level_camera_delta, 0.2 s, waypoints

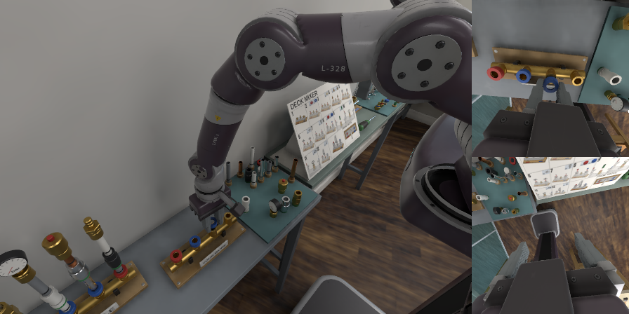R 373 294 637, 0 100 0, 72 0 69, 94. L -58 575 393, 0 100 0, 78 0 62, 29. Base. Camera 677, 1 65 76, 100 -1 0

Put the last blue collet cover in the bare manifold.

R500500500 L501512500501500501471 B500500500
